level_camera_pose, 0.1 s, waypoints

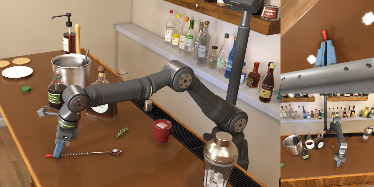R -258 730 984, -32 95 -4, -14 0 99, 4. Camera 747, 2 44 90, 100 -4 0
R436683496468595496486500599004

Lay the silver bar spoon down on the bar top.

R436682496468595496486500599028
